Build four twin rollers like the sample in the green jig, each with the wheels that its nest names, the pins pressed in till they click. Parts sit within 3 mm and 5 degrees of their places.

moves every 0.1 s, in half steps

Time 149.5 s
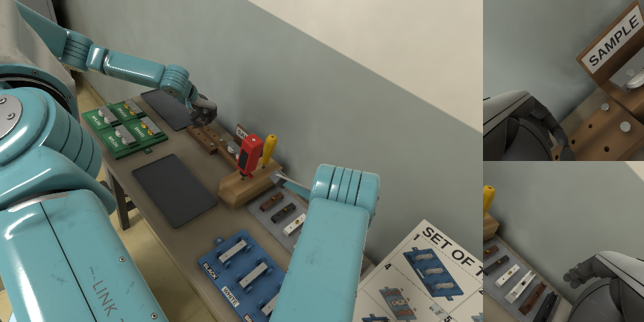C545 R557609322500600500574500567096t515488623i521606624m504606625e505561242 L493660447501600501425501433001t518467606i519446608m506457571e401607442

L374502516
L373502514e378486531
L373502514e379474527
L374502516e380464522
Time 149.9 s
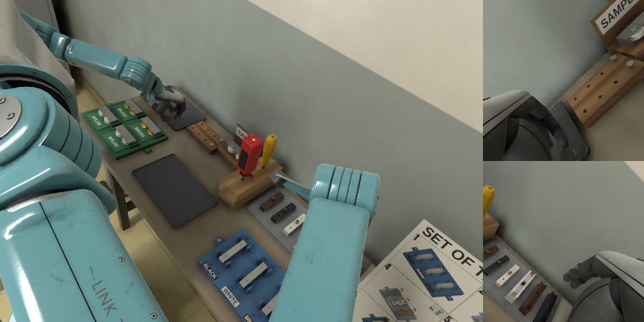C545 R557609322500600500574500567096t515488623i521606624m504606625e505561242 L466660450501600501425501433001t518467606i519446608m506457571e375605448

L374502516e383454516
L374502516e386440511
L374502516
L376500514
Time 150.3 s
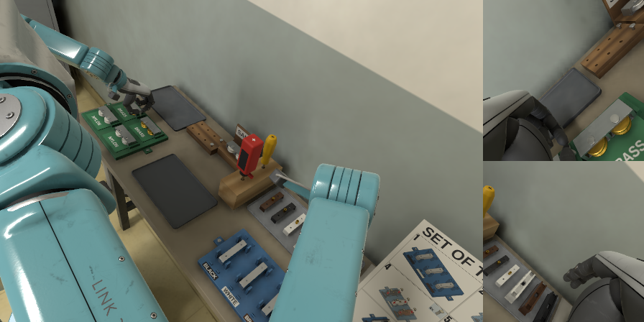C545 R557608322500600500574500567096t515488623i521606624m504606625e505560242 L439661453501600501425501433001t518467606i519446608m506457571e351593450

L382500515
L393502512
L410502511
L434500508
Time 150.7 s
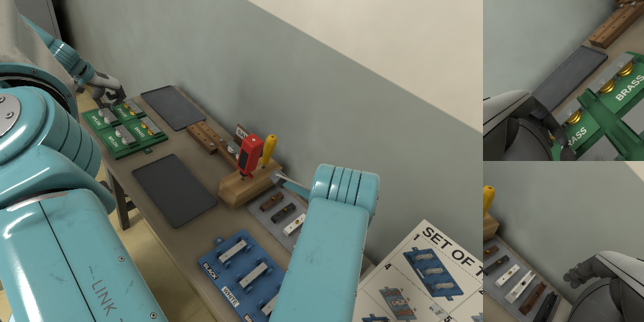C545 R557609322500600500574500567096t515488623i521606624m504606625e505560242 L417661456500600501425501434001t518467606i519446608m506457571e336575450

L457500506
L477502504499498501500
L490502501
hold
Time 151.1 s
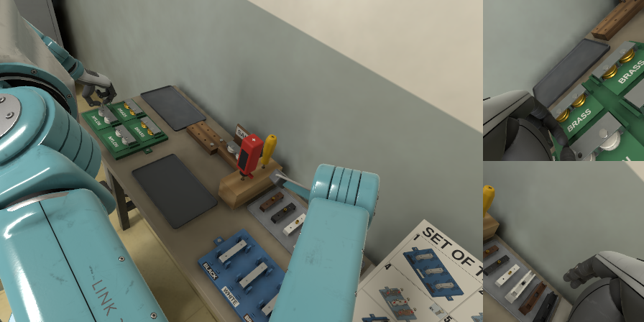C545 R557609322500600500575500567096t515488623i521606624m504606625e505560242 L411661457500600500426500433001t518467606i519446608m506457571e333570450

hold
hold
L503506500
L503512500
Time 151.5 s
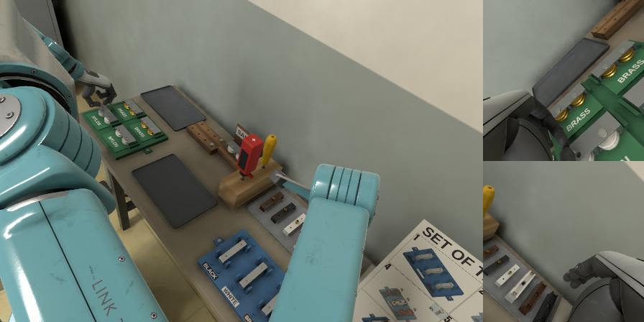C545 R557609322500600500574500567096t515488623i521606624m504606625e505560242 L411662457500600500426500433001t518467606i519446608m506457571e334570450

L501514499
L499512499
L501514499
L501516499
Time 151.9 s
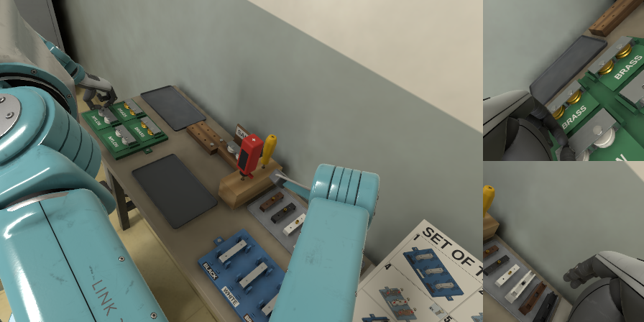C545 R557609322500600500574500567096t515488623i521606624m504606625e505560242 L411665456500600500426500433001t518467606i519445608m506457571e334573449

hold
L500506500
hold
hold
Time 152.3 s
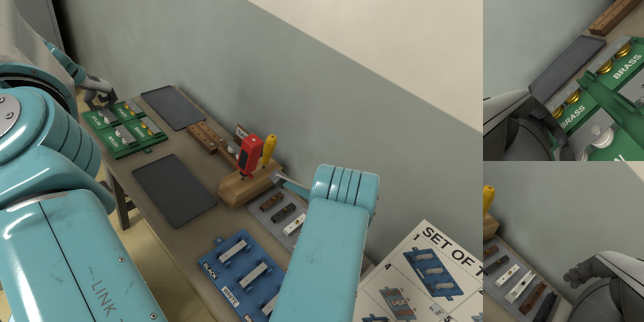C545 R557609322500600500574500567096t515488623i521606624m504606625e505560242 L411665456500600500426500433001t518467606i519445608m506457571e334574449

L500502500i500501500
L501500501
Lt500501500i500499500
Lt500502500
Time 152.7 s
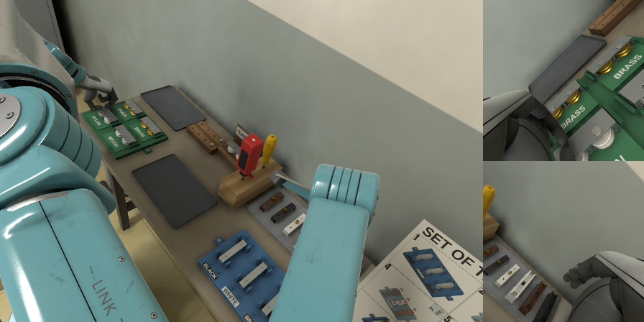C545 R557609322500600500574500567096t515488623i521606624m504606625e505560242 L411665457500600500426500433002t518467606i519445608m506457571e334574449

L499500499t500503501i500497500
Lt500503500
L499498499t500507501i499490500m500500501
L500496500t500504500m500500502
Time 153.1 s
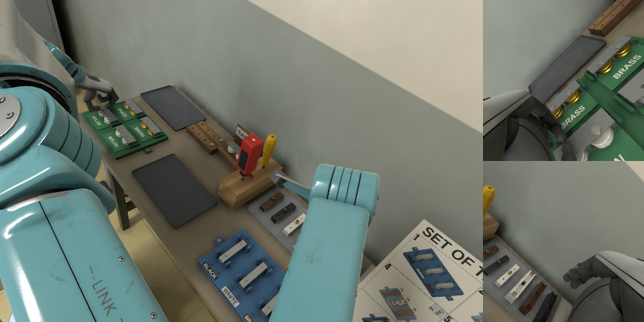C545 R557609322500600500574500567096t515488623i521606624m504606625e505560242 L411665456500600500426500433011t518473606i518438608m506457571e334574449

L504492504t500501500
L507492510t500498500m500500502
L509494516
L512500519
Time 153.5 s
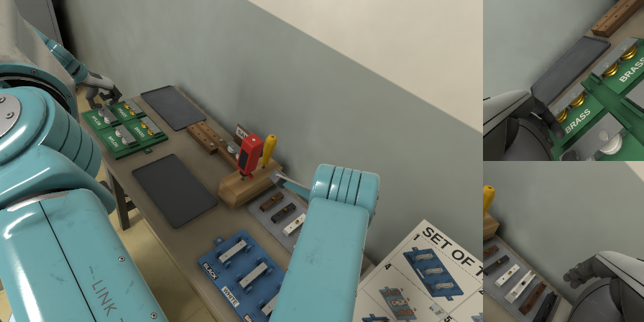C545 R557609322500600500575500567096t515488623i521606624m504606625e505560242 L413663459500600500426500433012t518472607i518434608m506457573e335573450

L509512513m500500501
L504522504
L500530500
L499536499
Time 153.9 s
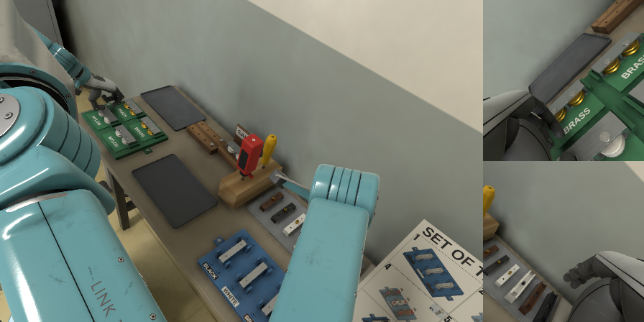C545 R557608322500600500574500567096t515488623i521606624m504606625e505560242 L414667460500600500426500433010t517471604i518434608m506457574e336576449

L499530499
L499522499
Lt502502503
Lt502503504
hold
L500508500t503504505
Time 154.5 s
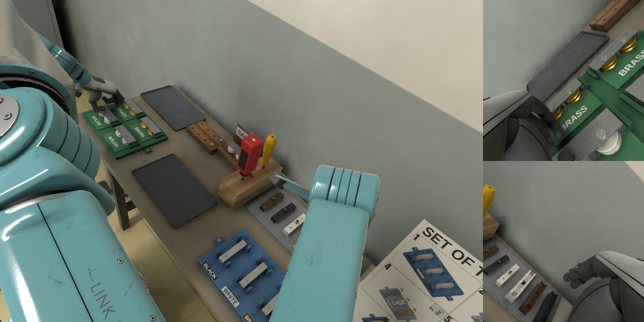C545 R557609322500600500574500567096t515488623i521606624m504606625e505560242 L413668460500600500426500433010t516470603i518434608m506457574e336578449

L500492500t503504506
L500478500500500497500t503504506
L499468499t502504504
L516472494501498499500t499500499
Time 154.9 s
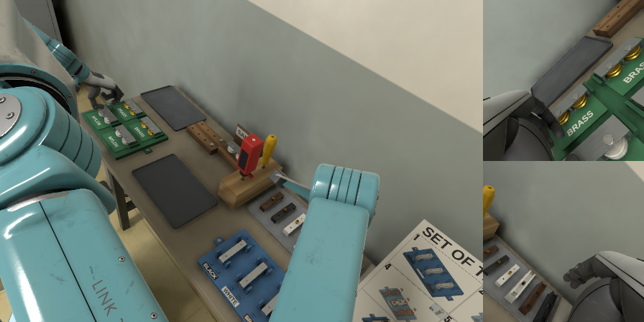C545 R557609322500600500574500567096t515488623i521606624m504606625e505560242 L414663460501600500426501433014t519475610i518434608m506457574e335574450

L546486486500494500500t498498497
L581498476500490500500e545572503
L608500468500488500500
L624500462500486500500
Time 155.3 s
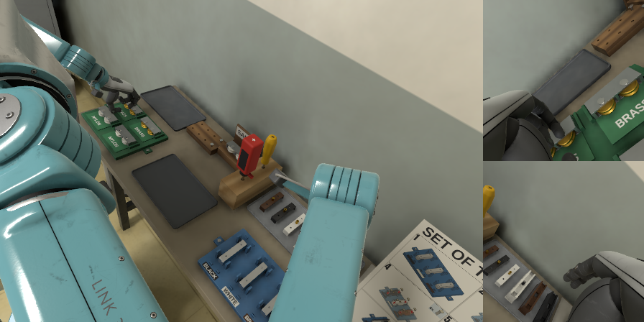C545 R557609322500600500575500567096t515488623i521606624m504606625e505560242 L432662454501600500431500428012t517473607i518434608m506457574e344587450

L628500460500484500500
L628500460500482500500
L628500460501482501500e633576472
L628500460501484501500
